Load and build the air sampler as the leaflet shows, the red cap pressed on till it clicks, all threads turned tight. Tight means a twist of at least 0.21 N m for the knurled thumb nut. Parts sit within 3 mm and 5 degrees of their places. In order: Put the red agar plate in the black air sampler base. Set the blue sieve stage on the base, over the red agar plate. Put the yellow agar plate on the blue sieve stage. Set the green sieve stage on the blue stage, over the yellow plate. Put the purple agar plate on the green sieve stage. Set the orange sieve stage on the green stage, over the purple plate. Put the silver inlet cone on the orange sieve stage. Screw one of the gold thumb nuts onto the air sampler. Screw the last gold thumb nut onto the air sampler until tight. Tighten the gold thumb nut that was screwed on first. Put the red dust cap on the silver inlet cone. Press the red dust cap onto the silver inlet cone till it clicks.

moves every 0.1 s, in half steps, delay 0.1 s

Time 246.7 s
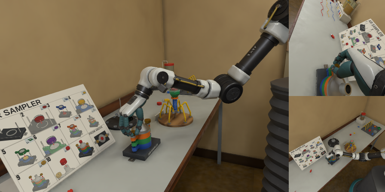C515 R484585433500600499413500450007t527539621i523559624m506565627r490543556l478542551e581555458

Rt498492501i500507500m500506499r500499501l500500501
Rt492487503i499508500r500498504l500498504
Rt490485503i499507500r500499503l500499503
Rt488486502i500506500m500500499r500499506l501498505
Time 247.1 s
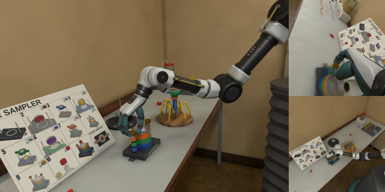C515 R484585435500600500413500451025t524529623i523568625m507571626r490541558l478541553e581555458

R501496496500488500500t493496501i500502501m500499500l500500503
R501498496500450500500i501499500m500499500r500500503l500500503
R503496499500414500500t499503500r500500502l500500502
R502496501500396500500t500502500r500500502
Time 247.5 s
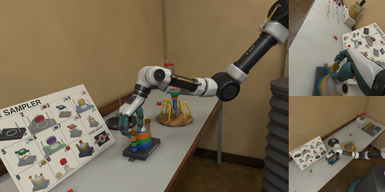C515 R484585434500600500425501434033t515522625i524571625m507570625r490541563l478540557e579554459

R502496501499406502500t500506500i500492500m500495500r500499503l501499502
R503496499497442501500t500505500i500491500
R503496497t499505500i500496500m500494500
Rt499505500m500494500
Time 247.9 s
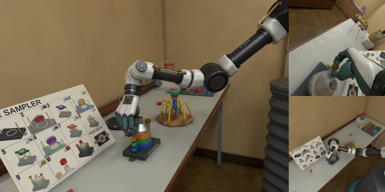C515 R484585434500600500468500405023t516527625i524564625m507566626r490540566l478539559e568543460

Rt500503499i499498499m500499499
Rt501515496i499492498m499493497r500500498l501500499
Rt503526490i498486496m499488494r500500497l501500497
Rt503531487i498484495m499484493
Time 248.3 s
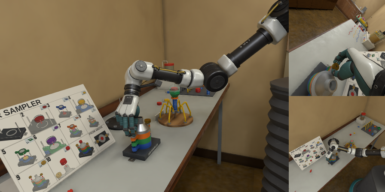C515 R484585434500600500468500405019t515529624i524563625m506565625r490540565l479539559e568543460

R503496499500510500500r500500497
R503496499502540501500t503530488i497485495m499484493r500500497l501500498
R503496499502570501500l501501498
R502496501499586502500t504529488r500500497l500501498
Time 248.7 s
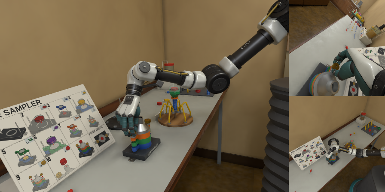C515 R484585434500600500453500412017t513530624i524561625m506565625r490540561l479539556e570545461

R502496501499580502500t507528489i498488495m500484493l500500498
R499496502499550502500t510525491i498489496m501485494r500501497l500500498
R499494502502520501500t514522492i497491497m501486494l500501498
R499494504t516521493i497493498r500501498
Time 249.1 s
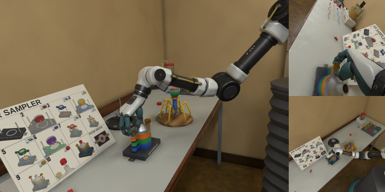C515 R485585434500600499420499440015t507531623i525559624m506565626r490540558l479540553e580554460

Rt516520493m499487494r500501498l500501499
R499496504502502501500t516519494l500501499
R499496502502530501500t516518494m499487495r500501499
R499496502502566501500t516519494r500502499l500501499
R499496502502566501500
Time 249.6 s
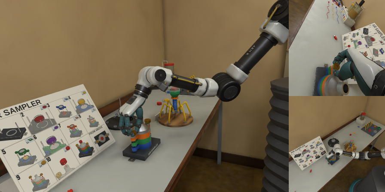C515 R485585434500600500417500444017t509530623i525560625m506565625r490542556l478541551e580555459

R500496506502538501500t505519493i497493497m500485493
Rt496509497i498494497m499482492
R502494513t492510497m500486495
Rt492508497i499494498m499488496
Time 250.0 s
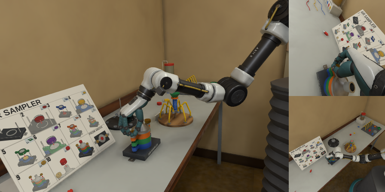C515 R484585432500600499404499471000t526544620i523555623m506563625r490543556l478542551e583557453

Rt495507498m500489496
Rt494498500i500500499m500494497r500498502l500499501
Rt491486503i501509501m500502499r500499504l501499504
Rt491479504i501513501m500506499r500499506l501498508
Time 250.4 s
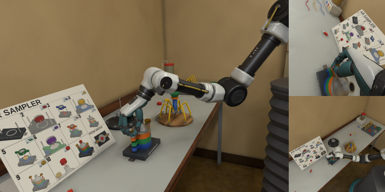C515 R484585432499600499404499472001t526544620i523557624m507564626r490542557l478542551e584558453

Rt490477505i501513502m500506500r500499505l501498507
Rt488479503i500507501m500505500
Rt492492500m500502500r499500502
Rt497500500m499500500r500500502l500500501
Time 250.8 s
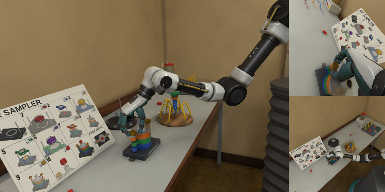C515 R485585435500600500404500472035t516520625i524570626m506571625r490541562l479539559e584557454

R502498494500486500500t500504500i500499500m500499500r500500502
R503498497500448500500r500500502
R502496501500412500500r500500502
R501494503500396500500r500499501
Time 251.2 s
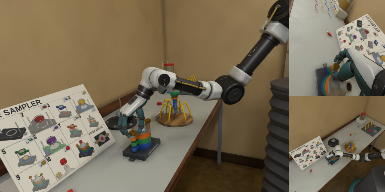C515 R484585434500600500412500452032t515523624i524570625m506570625r490541565l478539559e582556456

R501494503500396500500r500499501
R503496499500398500500
R501496496498410499500t500504500i500495500m500495500
R501496496497444501500
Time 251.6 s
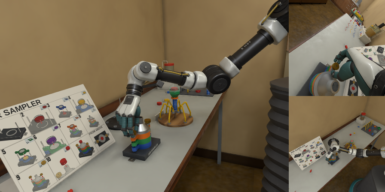C515 R484585435500600501464501407031t515524624i524569626m506570625r490540566l479539559e571546461

Rt500504500i500494500
R504496499500496500500t499500500i500494500m500495500
Ri500496500m500495500
Rt500508498i499496499m500497499r500500499
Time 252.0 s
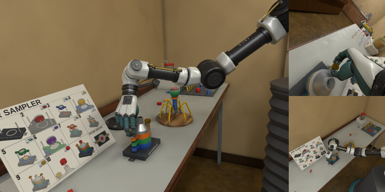C515 R484585434500600500480500402023t515526625i524563626m506564625r490540566l479539559e565539458

Rt502521494i498492497m499493497r500500497l500500498
Rt503530489i498488495m499490494l501500497
R504496499499508502500t503528490m499489495r500500497
R503496499499538502500t503528490i498486495m500487495r500500497l501501497
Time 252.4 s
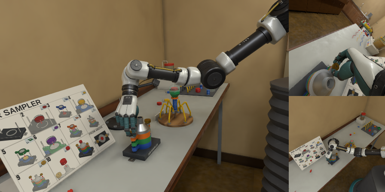C515 R484585434500600500480500402018t516529624i524562625m506563625r490540563l479539557e565539458

R503496499500568500500m500487495r500500497
R502496501500584500500t504528489m500486494r500500497l500500498
R502496501500582500500t506530488i497486495m499484493r500500497l500500498
R499494502499554502500t508529488i498487495l500500498
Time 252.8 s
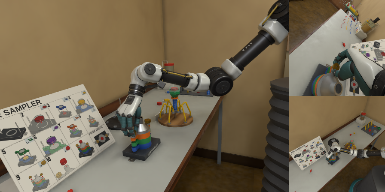C515 R485585434500600500440500420017t511530624i524560625m507565625r490540560l479540555e573548461

Rt511528490i498489496m498482492r500501498l500501498
Rt513527490i498491496m498482492r500501498l500501498
R499496504502502501500t513525491i498492497m498483493
Rt513524492m499484493r499501499
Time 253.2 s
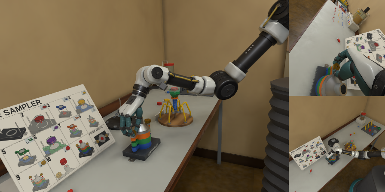C515 R485585434500600499428499431017t511530624i524559625m507565626r490541557l478541552e578552461

Rt511523492i498492497m499485493l500501499
R499496502502526501500t511522493r499502499
R501496504503562499500
R501494503500566500500i497490496m499486494
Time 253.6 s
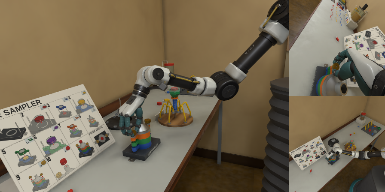C515 R484585434500600500421500439017t513530624i525560625m506565625r490542556l478542551e579553460

R501494504502542501500t511523492m499485494
Rt509524491i496489496m499482493
R499494508502504501500
R499494510t502523491i497490497m500481492
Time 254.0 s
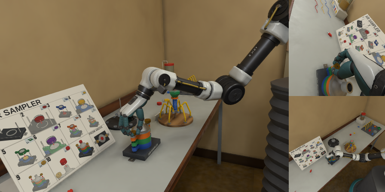C515 R485585433500600499409500460013t520533624i524558624m505565625r490543556l478542551e582556456

Rt501523491
R498494512502510501500t501522492i498491497
R499496515504544501500t501520493m501484494
R500496519504570501500t500519493i498493497m501485494
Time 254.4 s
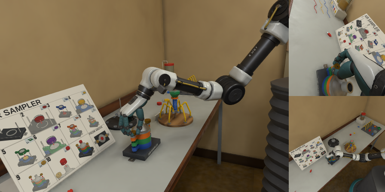C515 R485585433500600498407500463013t519533624i524557625m505565625r490543556l478542551e582556456

R500496519504558501500t501517494i498494497m500486494
R499496521504528499500t499515495i498495498m499487496
Rt497510497i499497499
Rt497511496m499487496
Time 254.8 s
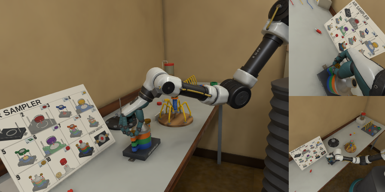C515 R485585432500600498400500493009t520537623i524555624m507567626r490543556l478542551e585559449

Rt497510497m499487496
Rt498505498i499498499m499494498
Rt500499500i499500500m500499500
Rt500497500i500502500m500502500
Rt499495500i500504499m500503499
